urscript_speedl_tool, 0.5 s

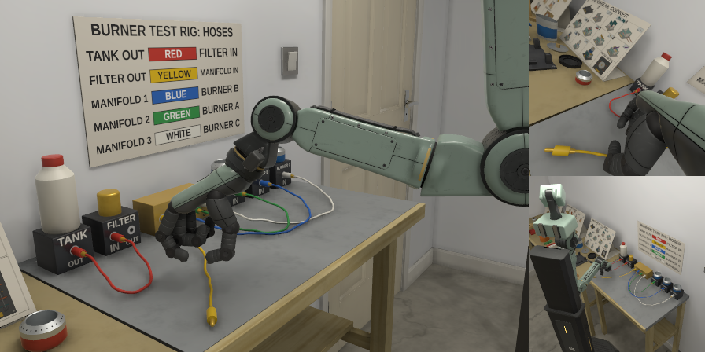R -113 331 725, -4 99 -16, -97 0 24, 15, tips 22 32 129, 23 81 131, 8 53 89, -13 48 79. Base. Camera 383, -1 25 97, 100 2 0

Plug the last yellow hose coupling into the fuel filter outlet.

speedl(in_tool([0.088, -0.057, 0.047, 0.21, -0.05, -0.98]), a=5)
rq_move(221)
set_thumb([0.000, 0.000, 0.000])
set_index([0.000, 0.000, 0.000])
set_middle([0.000, 0.000, 0.000])
set_ring([0.000, 0.000, 0.000])
set_base([0.000, 0.000, 0.000])
